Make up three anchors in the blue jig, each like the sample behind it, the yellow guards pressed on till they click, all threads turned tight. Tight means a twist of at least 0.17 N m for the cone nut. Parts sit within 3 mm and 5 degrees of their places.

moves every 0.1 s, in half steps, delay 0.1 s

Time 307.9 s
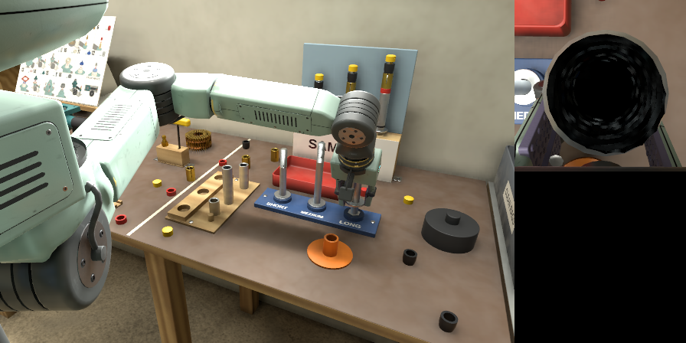C529 R548605413521587545591500458038e448546407

hold
hold
R500498500500500500519
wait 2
R500500500
hold
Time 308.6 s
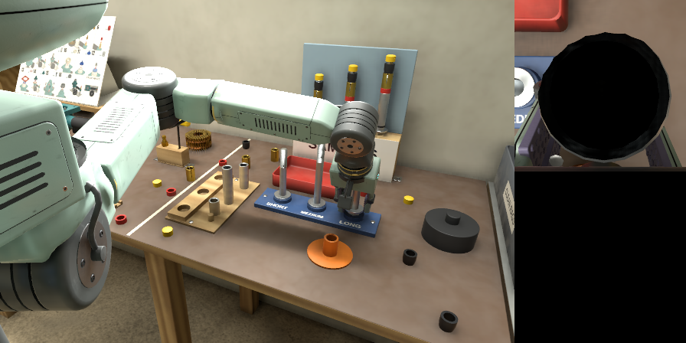C529 R548608413521587545591500458039e448548407

hold
hold
hold
R498498496
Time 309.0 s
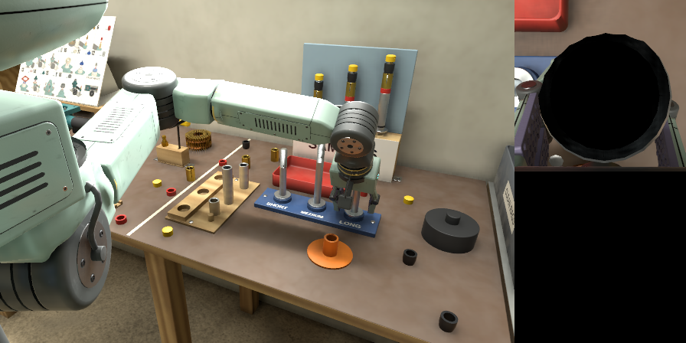C529 R548608413521587545591500458058e448548407

R488482477
R475462455e486484498
R454448449495502503500
R432448460489500506500
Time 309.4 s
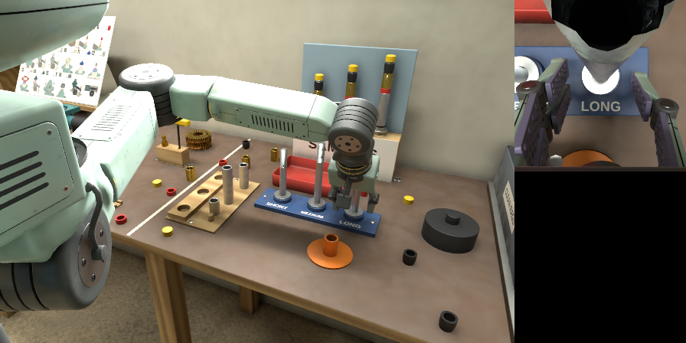C529 R545603407521587545591499458058e445545407

R412456495485500508500
R401466526482500508500
R393472545478500510500
R392476549477500512500e401514486
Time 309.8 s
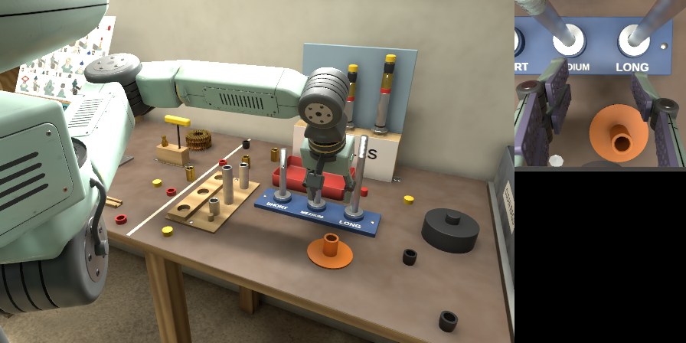C529 R527594407517592536590500457058e426542405

R393476550475500513500
R395476552477500512500
R393476553477500512500
R396476550477500512500
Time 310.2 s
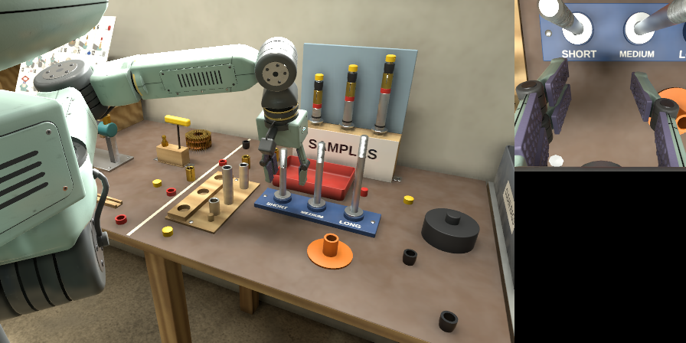C529 R506589417510597520590499457058e409544401

R396476550477500512500
R396476550478500513500e450472470
R411480542482500511500e461464472
R434484530488498508500
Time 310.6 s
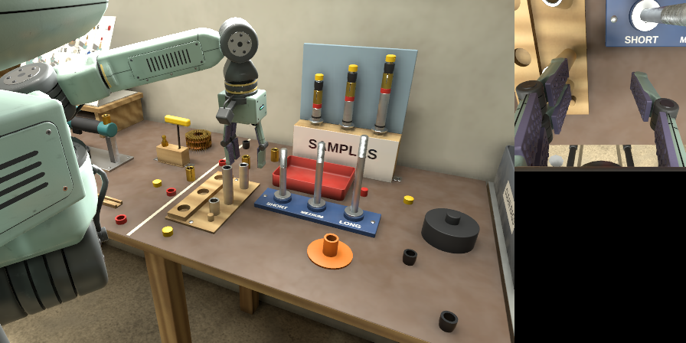C529 R485584427503600505590500457058e399541396

R464492517493500505500
R488498508496500502500
hold
hold
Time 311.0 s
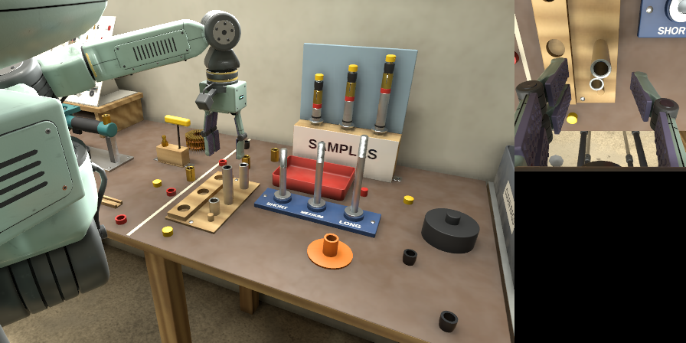C529 R478583431500600500590499457058e397540395

R501526498502500501484
R500550497
R498558499
R500548500
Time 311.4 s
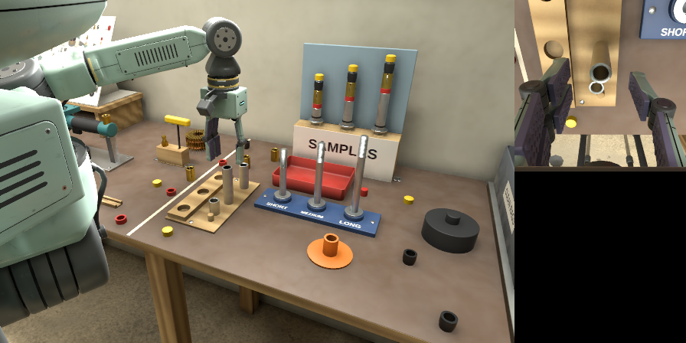C529 R478589430500600500590500457047e396544395

R500528500
hold
hold
hold
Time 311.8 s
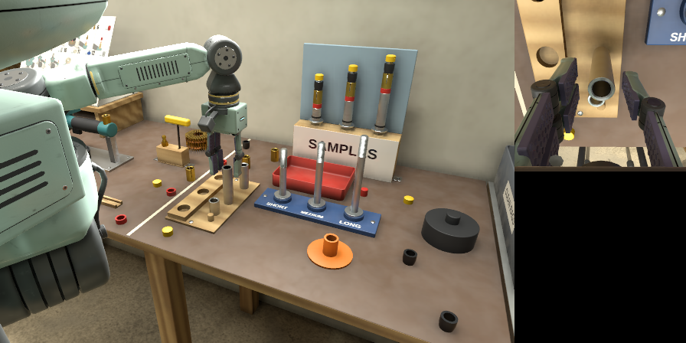C529 R478594430500600500590500457042e396546395

R501500498500500500460
R501500498500500500460
R500500500500500500460
R500500500500500500462
hold
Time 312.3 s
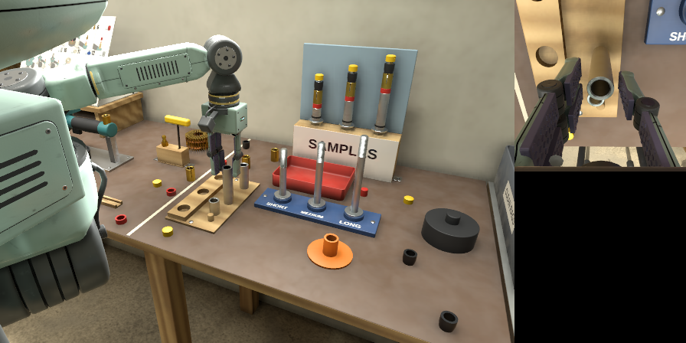C529 R478594430500600500590500457027e396546395

hold
hold
hold
R500484500
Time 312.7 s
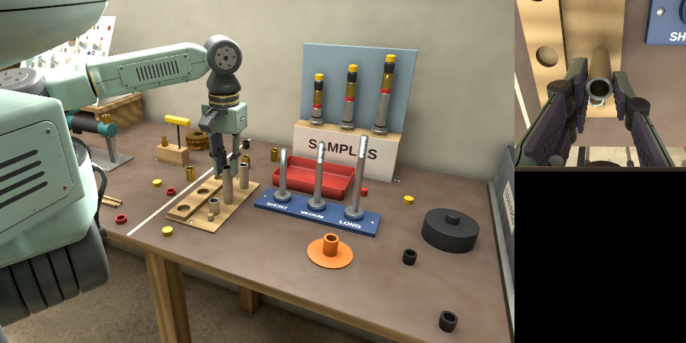C529 R478594430500600500590500457022e396546395

R500454500
R510426498
R531410492
R556412487
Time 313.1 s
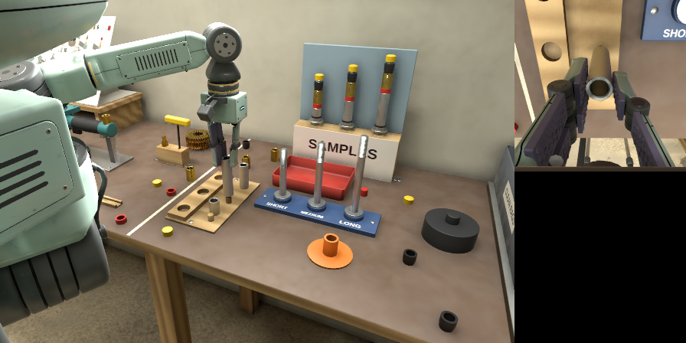C529 R479584430500600500590500457022e399539396

R577422482
R589434479
R593438478
R596438477
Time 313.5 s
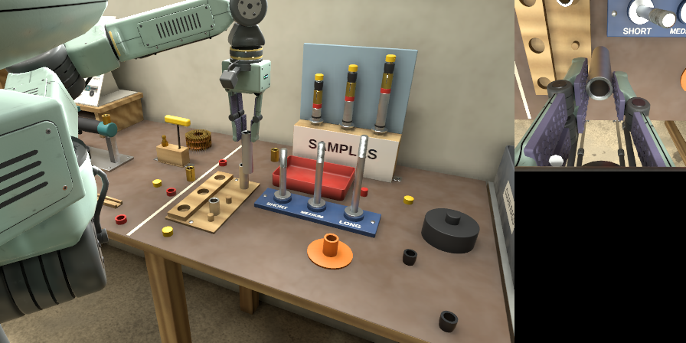C529 R495568426500600500590500457022e415530399

R593440478
R596438477
R595442476
R595444476
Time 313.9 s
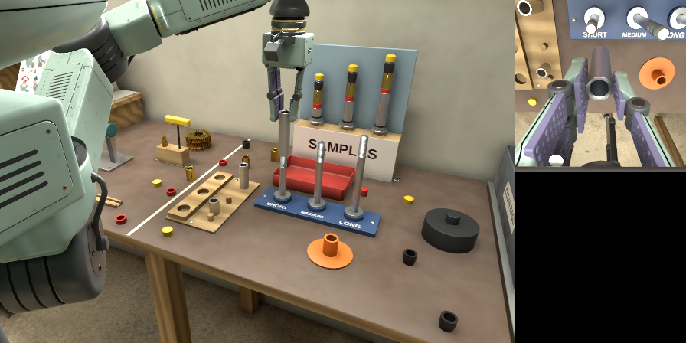C529 R515556421499600500590500457022e435523400

R598446476
R600450476
R600456476
R593466478
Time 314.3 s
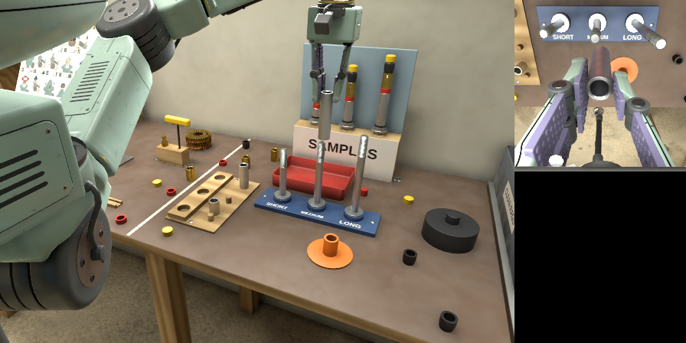C529 R535545416499600499590500457022e457518396

R577478482
R550488488
R522496496
hold
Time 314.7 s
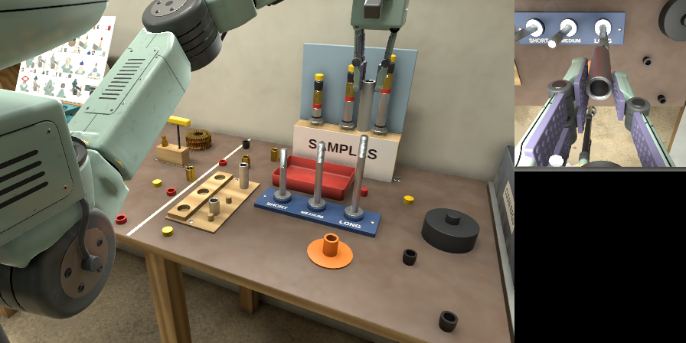C529 R549541413499600500590500457022e470517391

R499500502
hold
R500506500
R499520502
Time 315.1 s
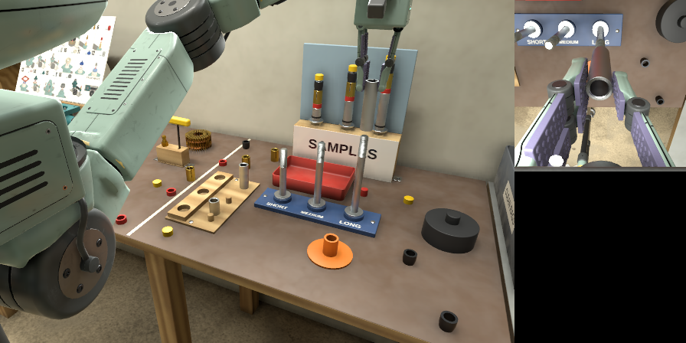C529 R549541413500600500590500457022e469517392

R500532503
R500538503
R500550500
R500570500
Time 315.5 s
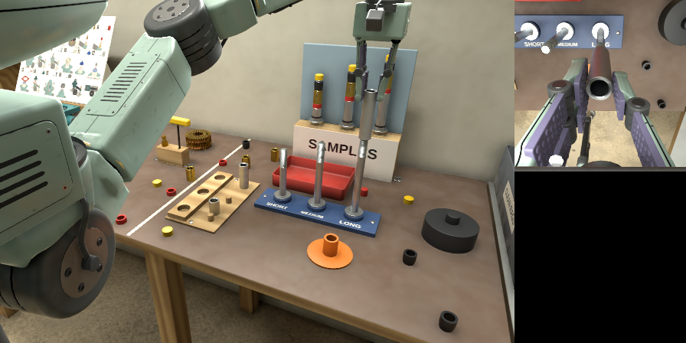C529 R549548414500600500590500457022e467521395

R500584500e476530522
R500588500
R500588500
R500590500
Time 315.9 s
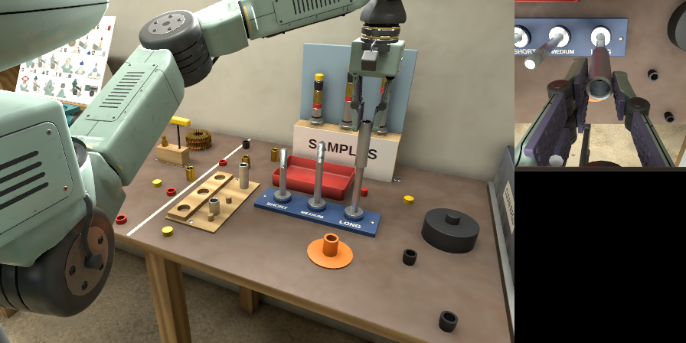C529 R549565413500600500590500457022e463528399

R500590500
R500584500
R500572500
R500554500
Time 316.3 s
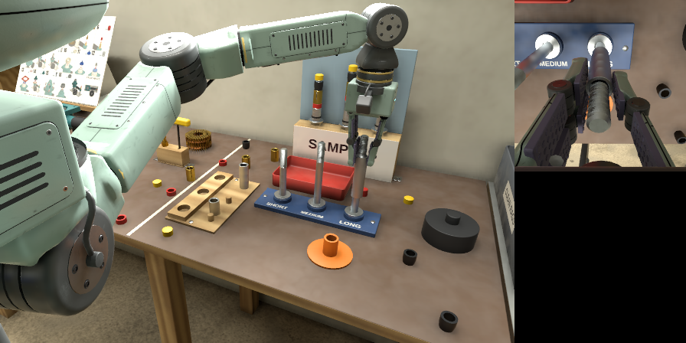C529 R549584414500600500590500457022e460536403

R500528500
R500512500
hold
hold
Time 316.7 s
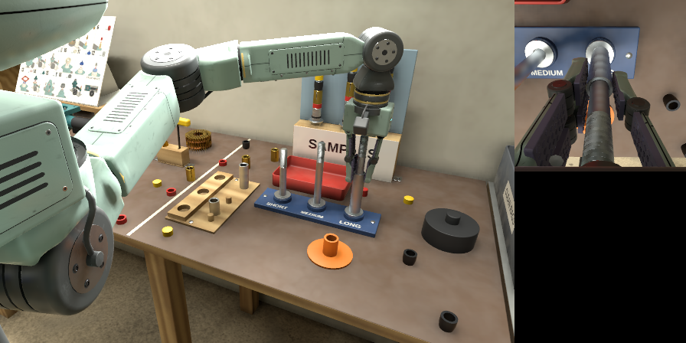C529 R549589414500600500590500457022e460538403

R500502500500500500520
hold
hold
hold
hold
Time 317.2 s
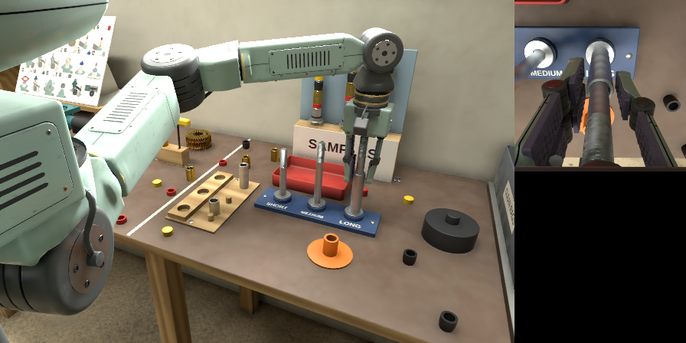C529 R549589414500600500591500457037e460538403

hold
R507494514
R518486540
R510476564
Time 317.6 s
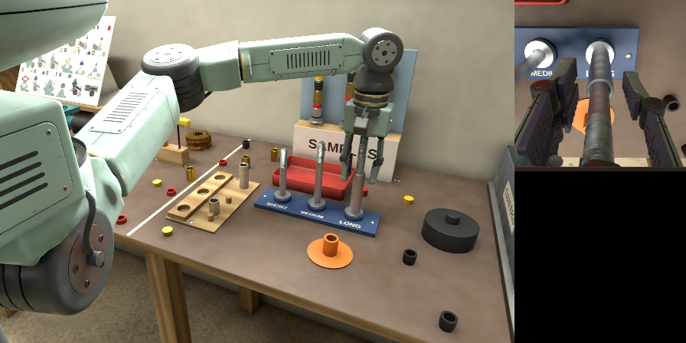C529 R550589415500600500590500457042e462538403

R483470575
R445468569
R415472556
R397478543
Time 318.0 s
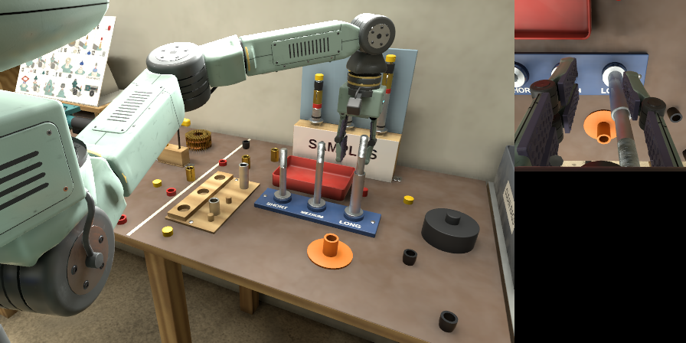C529 R544583429500600500590500457042e457536404

R391480535
R392482533
R388490535
R392504536
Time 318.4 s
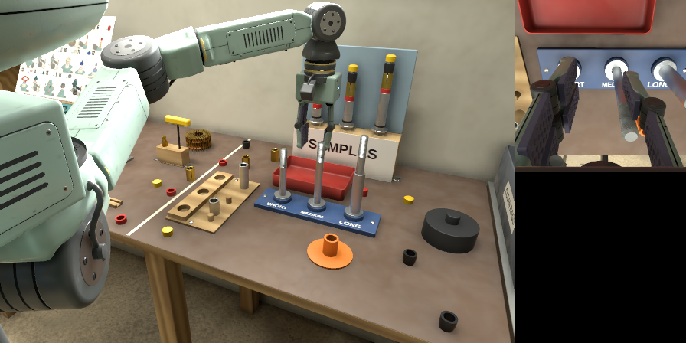C529 R522579437500600500590500457042e437534404

R392520536
R396534534
R399542531
R409544529
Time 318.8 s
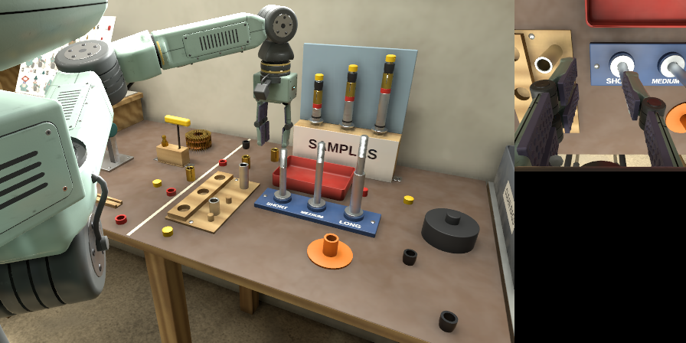C529 R500583444500600500590500457042e419538403

R427536524
R453526515
hold
R496504502
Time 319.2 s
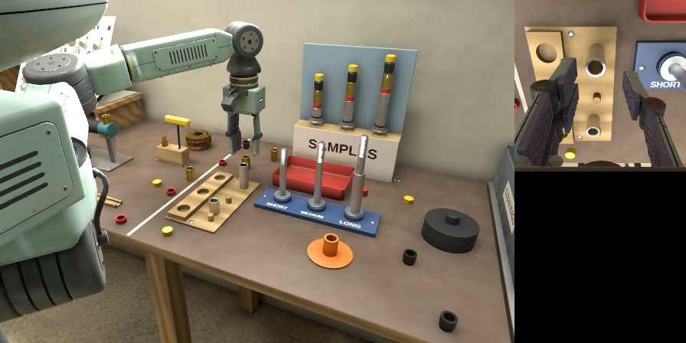C529 R487590448500600500590500457042e410541401

hold
hold
R500524500
R501548498
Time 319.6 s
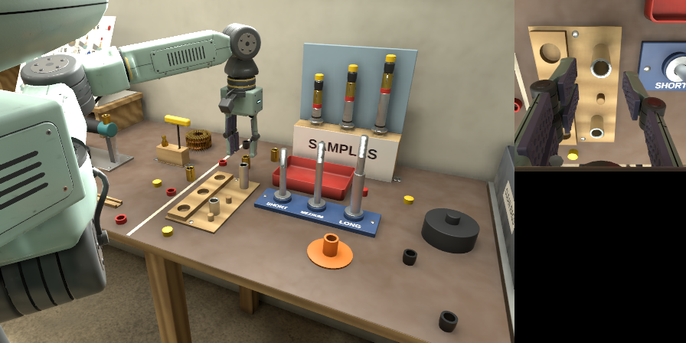C529 R487590448500600500590500457042e410542401

R501558498
R500548500
R500526500
hold
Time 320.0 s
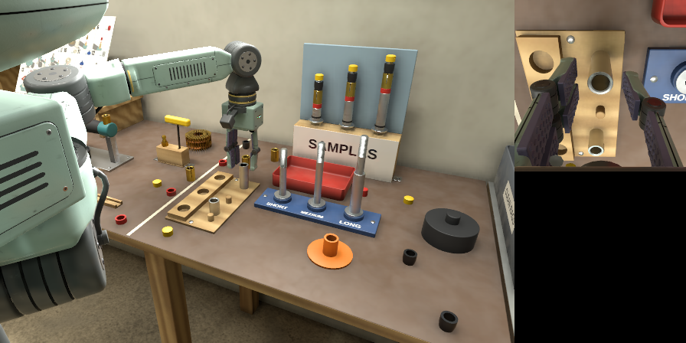C529 R487601448500600500590500457042e409547402

R500500500
hold
R500500500500500500460
R500500500500500500460
R500500500500500500460
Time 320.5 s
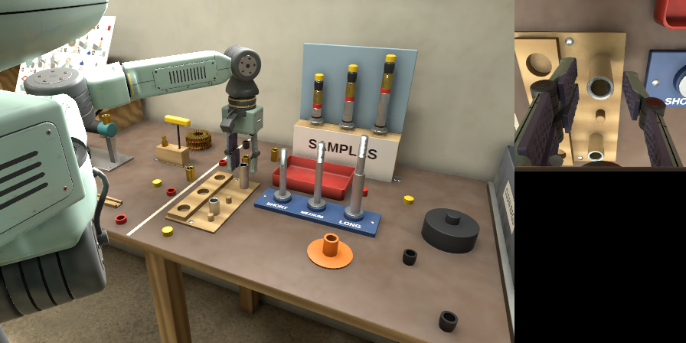C529 R487601448500600500590500457037e409547402

R500500500500500500463
hold
hold
hold
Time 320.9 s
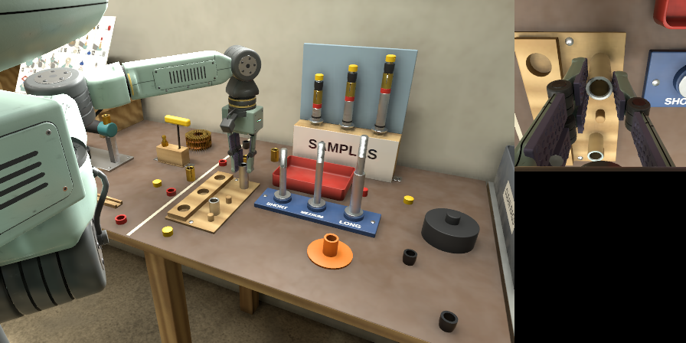C529 R487601448500600500590500457023e409547402

hold
R500494500
R501470498
R505438497
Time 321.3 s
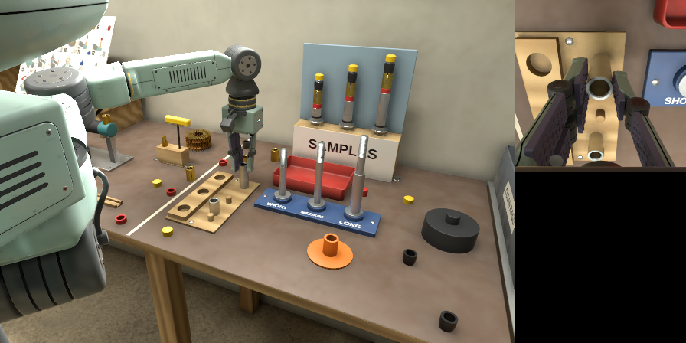C529 R487600448500600500590500457022e410546402

R520412489
R537404479
R556404469
R564410463
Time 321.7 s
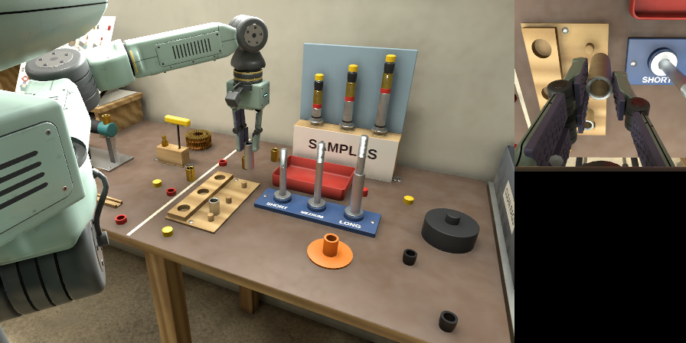C529 R493581444500600500590500457022e416537402

R571418458
R572424457
R577432453e565458495
R582438452e569460494
